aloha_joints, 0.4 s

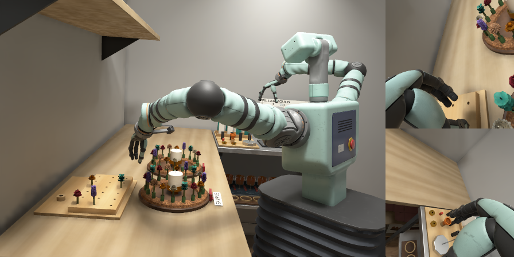R joints 15 130 5 110 131 -63 46, 456 -363 310, 0 0 -100, 100 0 0, 81, tips 13 -10 103, 18 89 104, 3 90 105. L joints 53 108 -58 110 100 -40 26, 479 446 122, 3 3 -100, -99 16 -3, 28, tips 13 -19 104, 20 -60 105, 5 -60 105. Torso joints 225. Base. Camera -383 1085 454, 67 -71 -20, -72 -69 7
[0.932, 1.891, -1.012, 1.925, 1.753, -0.697, 0.460, 0.35, 0.013, -0.019, 0.104, 0.020, -0.060, 0.105, 0.005, -0.060, 0.105, 0.265, 2.264, 0.092, 1.923, 2.285, -1.092, 0.808, 1.00, 0.013, -0.010, 0.103, 0.018, 0.089, 0.104, 0.003, 0.090, 0.105, 0.225, 0.000, 0.000, 0.000]

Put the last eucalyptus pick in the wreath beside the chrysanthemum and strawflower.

[0.872, 1.905, -1.056, 1.771, 1.891, -0.640, 0.339, 0.36, 0.013, -0.019, 0.104, 0.020, -0.060, 0.105, 0.005, -0.060, 0.105, 0.263, 2.265, 0.093, 1.922, 2.285, -1.091, 0.807, 1.00, 0.013, -0.010, 0.103, 0.018, 0.089, 0.104, 0.003, 0.090, 0.105, 0.225, 0.000, 0.000, 0.000]
